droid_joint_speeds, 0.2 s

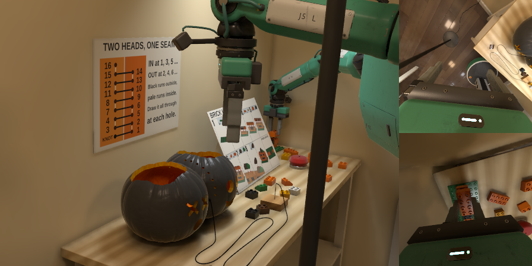R joints 53 90 -99 40 -50 63 -116, 242 -945 842, 0 2 -100, -83 56 1, 30. L joints 118 63 -106 97 104 -98 33, 567 417 1164, 0 0 -100, 0 -100 0, 110. Torso joints 668. Base. Camera 636 1219 1345, -2 -97 -24, -100 1 5

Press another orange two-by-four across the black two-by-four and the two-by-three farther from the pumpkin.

[0.00, -0.03, 0.00, -0.04, 0.01, 0.01, -0.01, 0.81, 0.00, 0.00, 0.00, 0.00, 0.00, 0.00, 0.00, 0.00, 0.000, 0.000, 0.000, 0.00]
